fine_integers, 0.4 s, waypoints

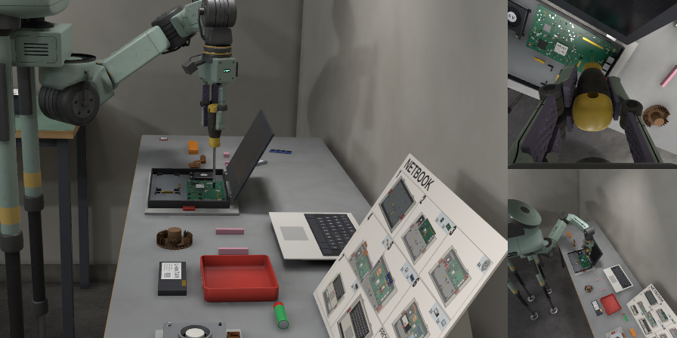R 575 -132 204, 0 0 -100, 46 -89 0, 31. Base. Camera 486 -1881 592, 10 96 -28, 99 -9 4
57481,-13183,20406,-30498,-7408,24,3076,0,0,0

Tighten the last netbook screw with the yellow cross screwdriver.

59021,-16611,20393,-26585,-16736,-23,2131,4,9,-1
